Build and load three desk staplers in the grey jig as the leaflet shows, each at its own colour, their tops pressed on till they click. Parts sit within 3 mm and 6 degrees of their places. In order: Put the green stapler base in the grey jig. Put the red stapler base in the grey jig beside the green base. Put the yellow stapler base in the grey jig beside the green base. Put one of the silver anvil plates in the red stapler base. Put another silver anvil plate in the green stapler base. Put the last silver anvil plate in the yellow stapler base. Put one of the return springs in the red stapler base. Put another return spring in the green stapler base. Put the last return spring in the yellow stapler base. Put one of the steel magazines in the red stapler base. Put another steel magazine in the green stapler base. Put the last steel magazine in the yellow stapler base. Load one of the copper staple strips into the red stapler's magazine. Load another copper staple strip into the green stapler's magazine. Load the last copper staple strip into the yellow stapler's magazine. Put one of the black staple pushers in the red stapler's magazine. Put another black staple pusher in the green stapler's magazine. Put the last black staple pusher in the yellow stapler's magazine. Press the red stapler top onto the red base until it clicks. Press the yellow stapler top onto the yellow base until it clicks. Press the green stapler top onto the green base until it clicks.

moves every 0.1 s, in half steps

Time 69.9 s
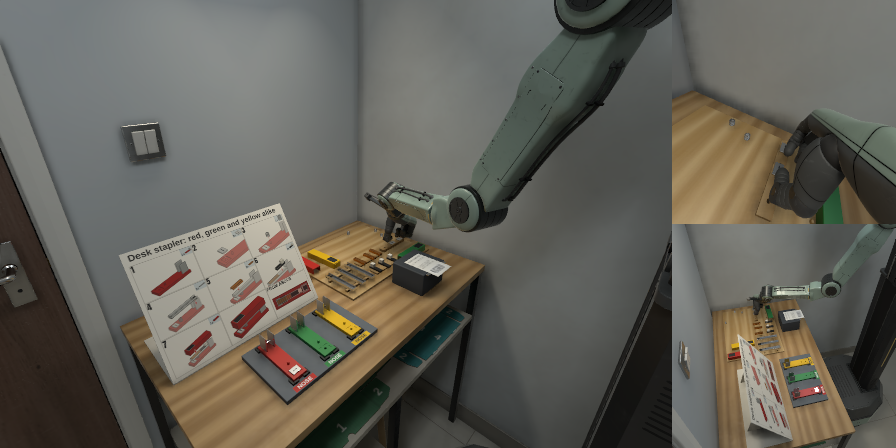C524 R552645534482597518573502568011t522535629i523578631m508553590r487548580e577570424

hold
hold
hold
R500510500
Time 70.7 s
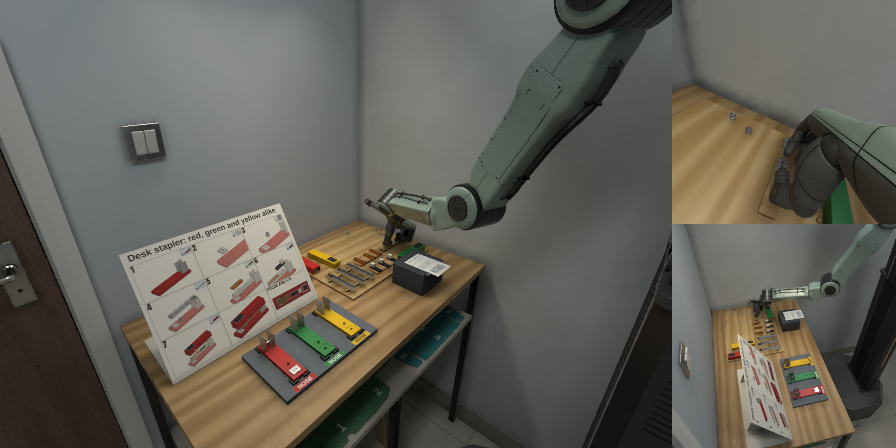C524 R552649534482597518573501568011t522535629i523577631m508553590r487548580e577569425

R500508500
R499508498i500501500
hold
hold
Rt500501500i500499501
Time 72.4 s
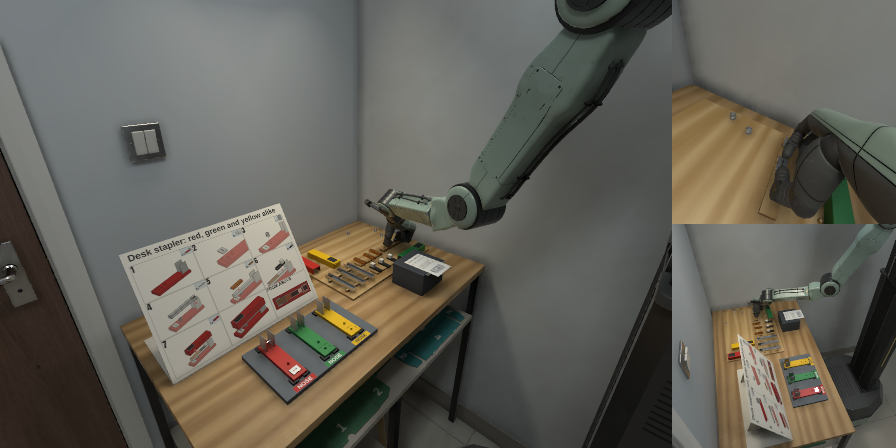C524 R552649534482597519573501568006t523537628i525572631m508552582r487548573e577569425

R499504498
R499488498m500500496r500501497
R497470495
R476460476t500507497i500493497m500501497r500501497
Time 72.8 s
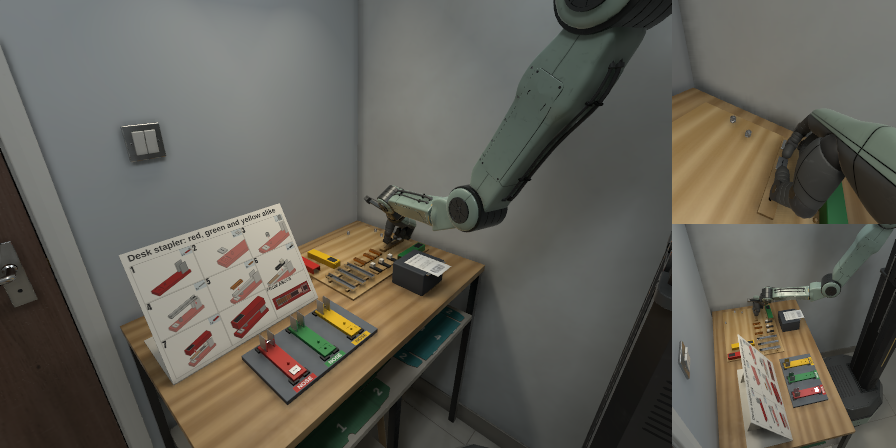C524 R551645534482597518573501568006t523537629i525572631m508552577r487550569e577570424

R452462448t500506498i500494497
R435470421497500499500t501507497m500502499r500502499
R427478405t501508497i502492496
R427486396t501509496
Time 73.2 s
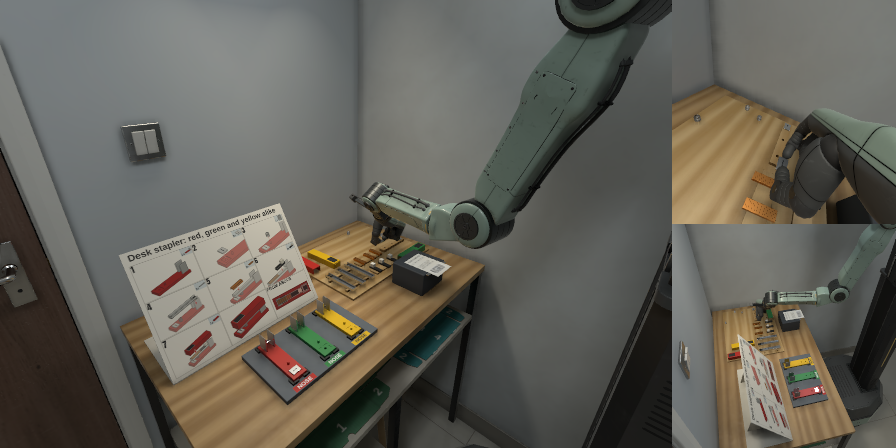C524 R537639516482597518573501568007t523537629i524572631m508554576r487552568e576573413

R430492390496498500500t501510495i502491495
R436494387495498498500t501510496
R439496385495500498500t501511496i501490495
R443498383
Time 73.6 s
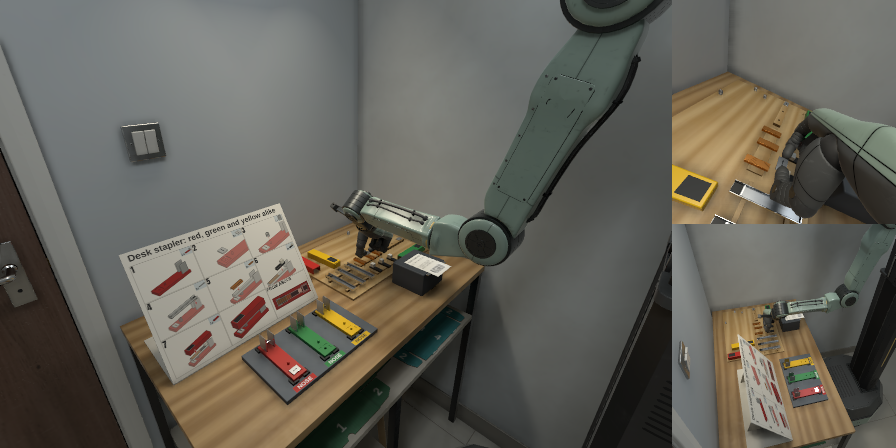C524 R523637491483597516573502568007t523537629i524572631m508554576r487552568e577576402

R444498382496500500500
R448500380
R451500379
R455502377
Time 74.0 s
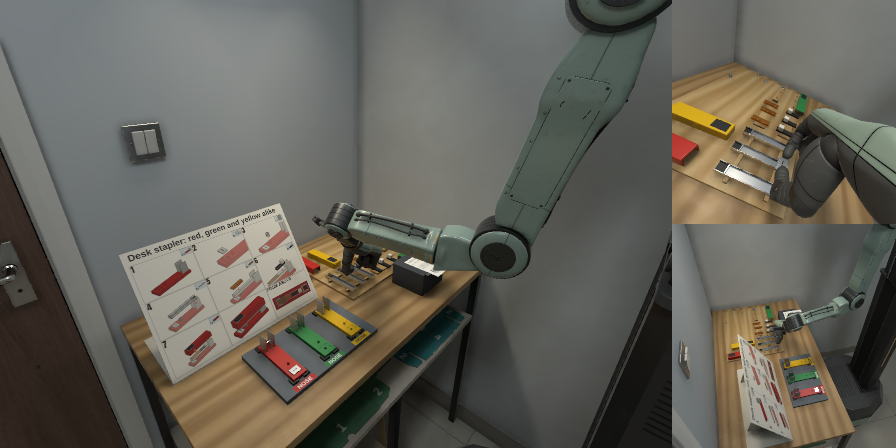C524 R512637465483597515573502568007t523537629i524572631m508554576r487552568e579578393

R457504376497500504500
R458506378
R459506377499498503500
R461506376499498503500
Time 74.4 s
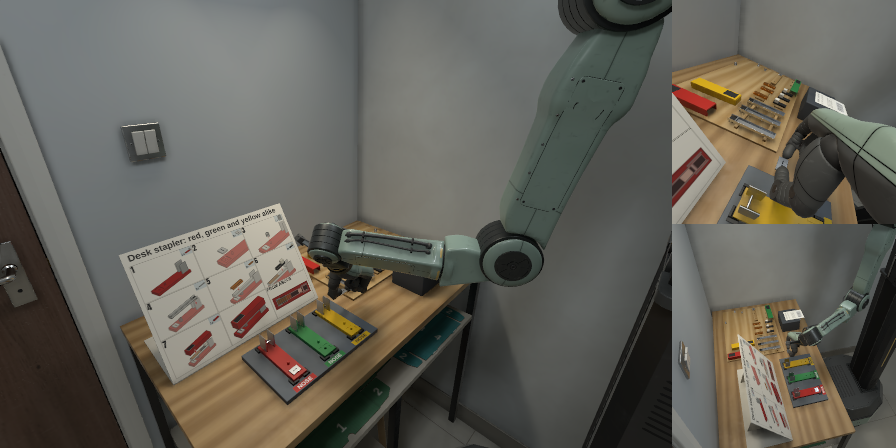C524 R504638441481597516573503568007t523537629i524572631m508554576r487552568e579578388

R465510374499500503500
R465512374499500503500
R467514377
R471518395
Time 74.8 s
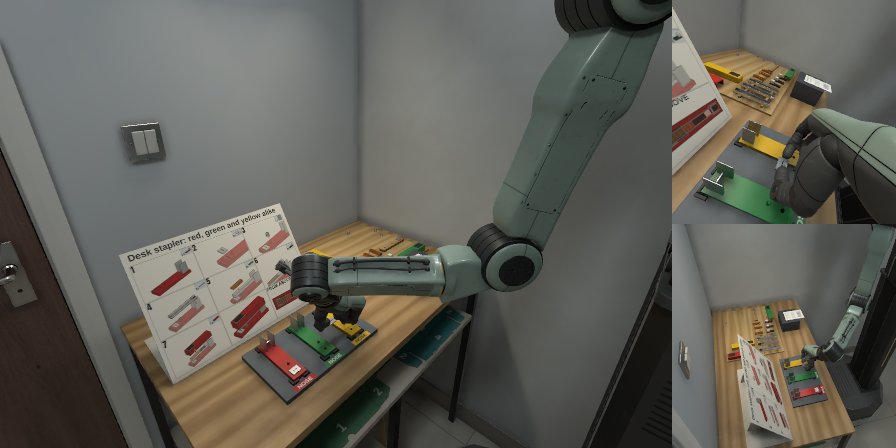C524 R496640411480596517573503568007t523537629i524572631m508554576r487552568e575578383

R477520419
R487524450
R494524476
R500516491
